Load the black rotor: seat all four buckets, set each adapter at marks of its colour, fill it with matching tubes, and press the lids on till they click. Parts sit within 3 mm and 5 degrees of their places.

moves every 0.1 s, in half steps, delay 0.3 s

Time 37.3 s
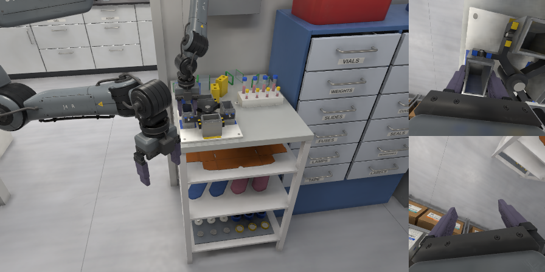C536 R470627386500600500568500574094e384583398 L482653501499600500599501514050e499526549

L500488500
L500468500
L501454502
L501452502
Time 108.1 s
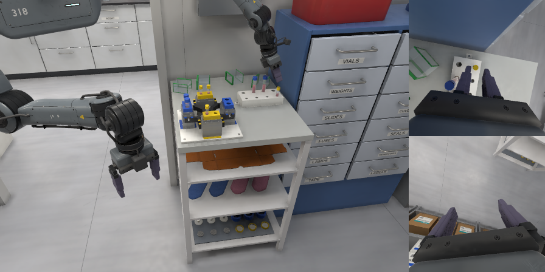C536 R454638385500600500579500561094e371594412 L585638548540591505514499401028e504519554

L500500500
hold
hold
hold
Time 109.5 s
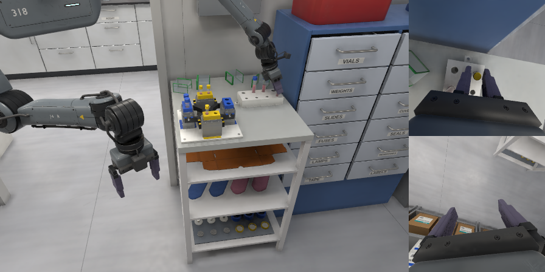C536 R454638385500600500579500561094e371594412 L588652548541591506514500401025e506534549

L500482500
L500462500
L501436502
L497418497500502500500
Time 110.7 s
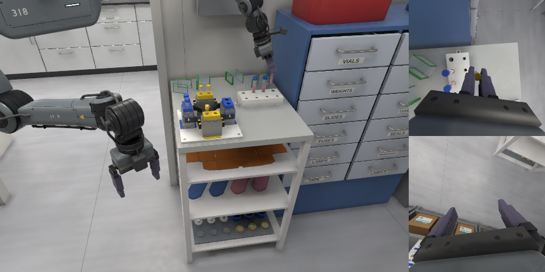C536 R454638385500600500579500561094e371594412 L572621535542590493483501402015e498502559

L406500420498556501500
L407502422498554501500
L409500420497554500500
L407500422498554501500
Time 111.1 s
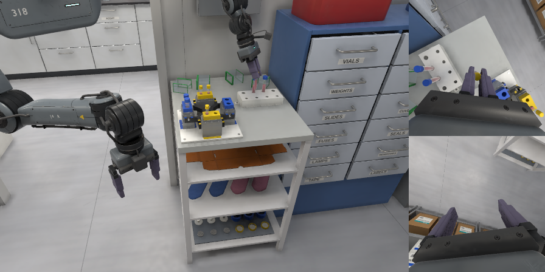C536 R454638385500600500579500561094e371594412 L552620517535591476444500417015e495494560

L407500422500554500500e504508499
L405500423500554500500
L412500428498550501500
L423504437498544501500
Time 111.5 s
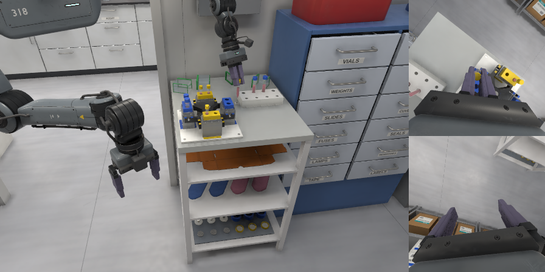C536 R454638385500600500579500561094e371594412 L531620499522591464415500447015e495492559

L445516457500532500500
L469524476500518500500
L489516491
L499504498
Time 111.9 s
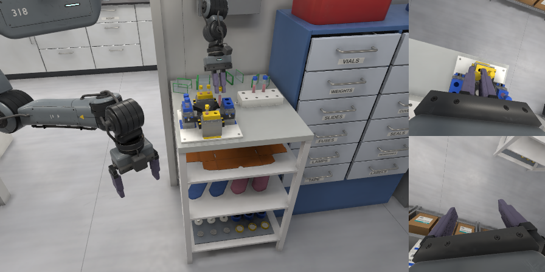C536 R454638385500600500579500561094e371594412 L513621484508590458402500481015e498496558

hold
hold
L502508499
L503516497503500500500
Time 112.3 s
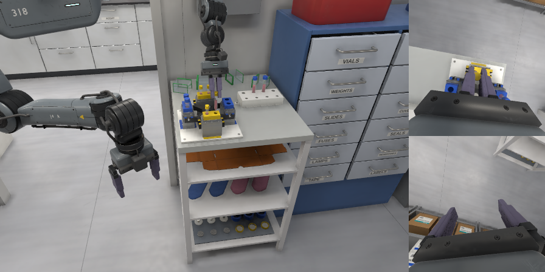C536 R454638385500600500579500561094e371594412 L510624482506590458401500486015e500501557

L502522499
L500524500
L500538500
L500548500500500500513
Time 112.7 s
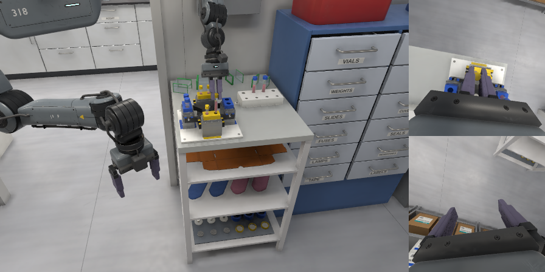C536 R454638385500600500579500561094e371594412 L511626482506591459401500486015e500502557

L499540498
L500526500
L500514500
hold
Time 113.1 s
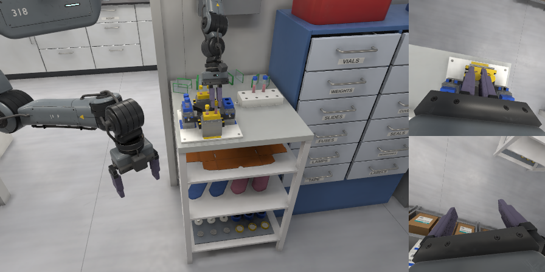C536 R454638385500600500579500561094e371594412 L510635482506591459401500486015e503510556

hold
hold
hold
hold
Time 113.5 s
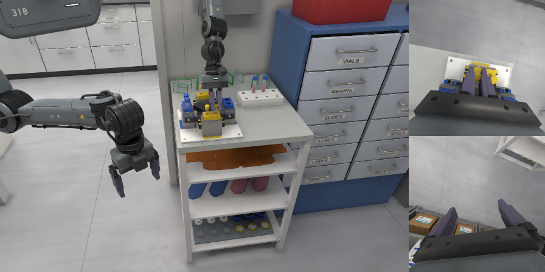C536 R454638385500600500579500561094e371594412 L510637482506591459401500486022e503513555

L500478500
L500458500
L503450500
L504456502500500500508
L516474510503500500500
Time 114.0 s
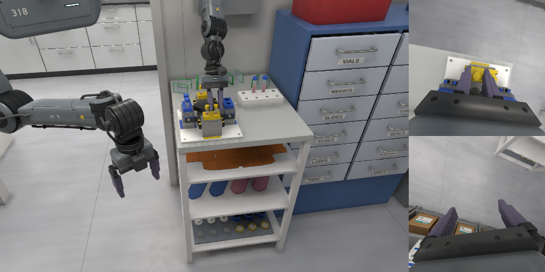C536 R454638385500600500579500561094e371594412 L510636482506591459401500486028e503511555

L535492523506500500500
L564500545508500501500
L586502564511500501500
L593502576514500501500
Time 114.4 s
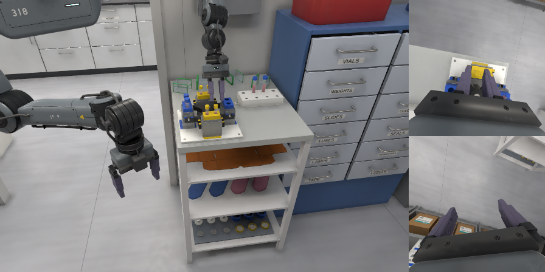C536 R454638385500600500579500561094e371594412 L512627483506591460401500486029e501503557

L591502580515500503500
L588502585515500503500
L584502586515500503500e504514499
L578502591515500503500e506518498
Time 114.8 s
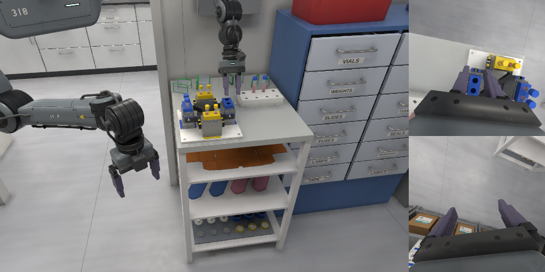C536 R454638385500600500579500561094e371594412 L529627496505594467401501486036e500501556

L573500595515500503500e506518498
L570500601515500503500e509524495
L566502602516500500500e512524490
L559502607516500500500e512530490
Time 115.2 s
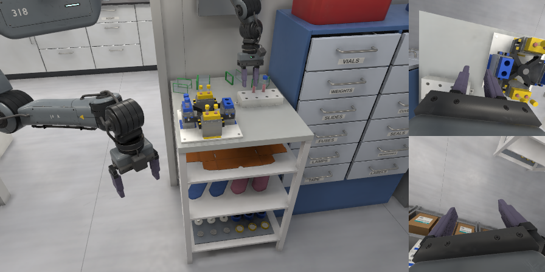C536 R454638385500600500579500561094e371594412 L548627516503598478401500486036e501503556

L556504610515502503500
L551510603514502501500
L542520596514500501500
L524534566
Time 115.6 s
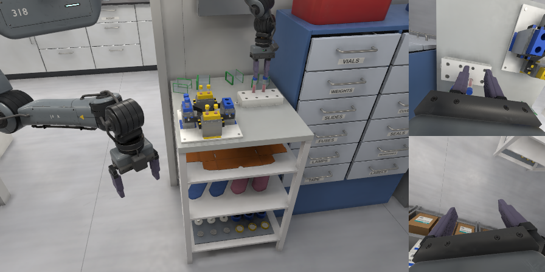C536 R454638385500600500579500561094e371594412 L563628539501599490401500486036e504509554

L509542532506500500500
L503528510
hold
hold
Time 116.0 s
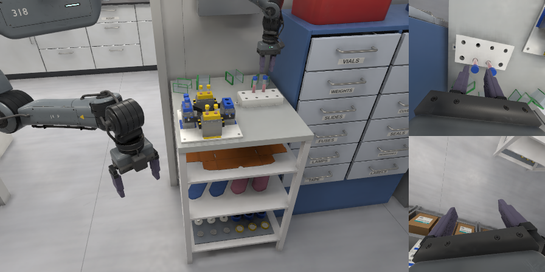C536 R454638385500600500579500561094e371594412 L572632559500600498401500486036e506525551

hold
L500516500
L501532502
L500540500
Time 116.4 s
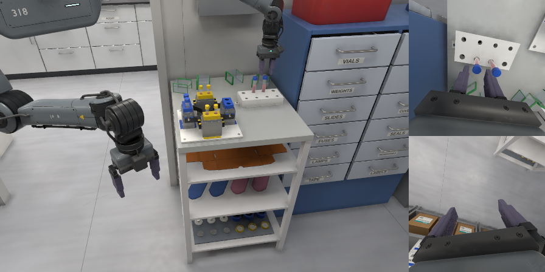C536 R454638385500600500579500561094e371594412 L572635560500600500401500486036e506531549

L502536499500500500464e506530474
L502520499e505514485
Le502504496
hold
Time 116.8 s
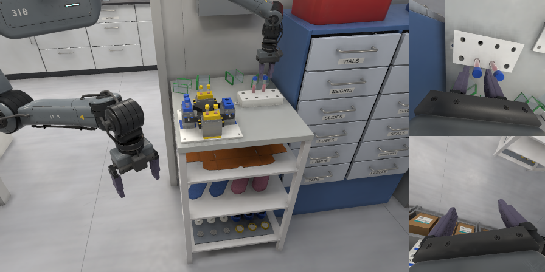C536 R454638385500600500579500561094e371594412 L572641560500600499401500486036e507537546

hold
hold
hold
hold
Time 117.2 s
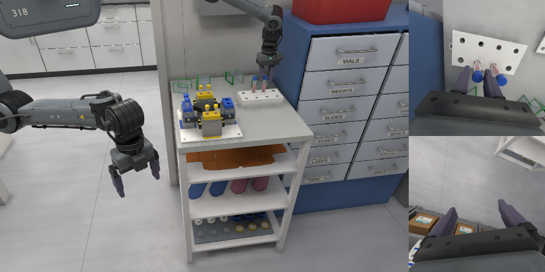C536 R454638385500600500579500561094e371594412 L572644560500600499401500486026e508539544

L500498500
L500480500
L500458500
L500430500
L498412494
L491402468
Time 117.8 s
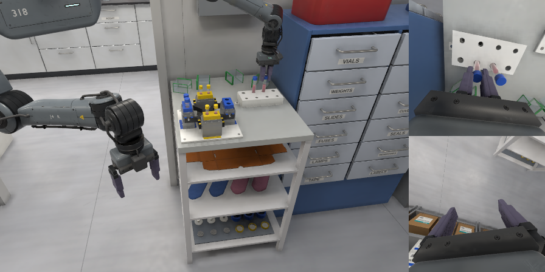C536 R454638385500600500579500561094e371594412 L572642560500600500401500486021e507537545

L479408439e483398523
L465430412e478424521
L454454397
L445478395
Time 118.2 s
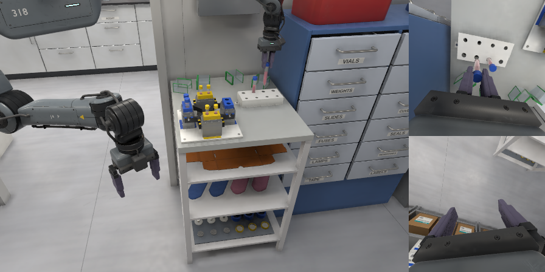C536 R454638386500600500579500561094e371594412 L572624557500600500401500486021e505517553

L439494397
L431500404
L424500410
L414500418
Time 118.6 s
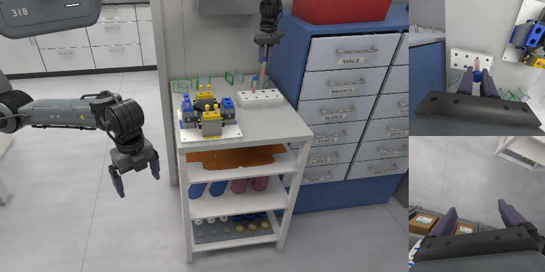C536 R454638385500600500579500561094e371594412 L562612536500600500401500486021e501503556

L410500425
L407500434
L411504445
L435514461
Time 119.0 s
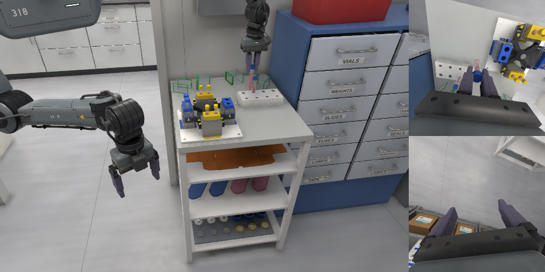C536 R454638385500600500579500561094e371594412 L545612516500600500401500486021e500501557

L463524479
L485518492
hold
hold
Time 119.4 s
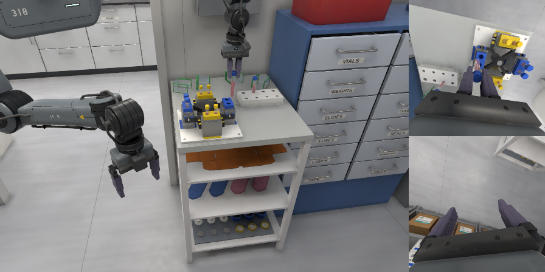C536 R454638385500600500579500561094e371594412 L527614504500600500401500486021e500501557

hold
L501508502
L501516502
L500522500
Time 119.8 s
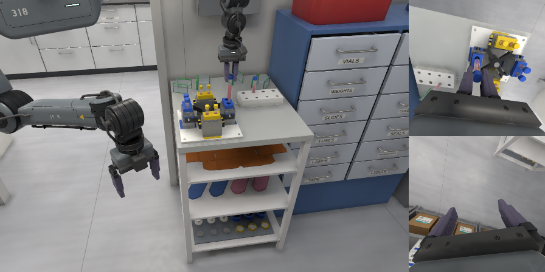C536 R454638385500600500579500561094e371594412 L525616503500600499401500486021e500502557

L500526500
L500540500499500498500
L499556498
L502562499
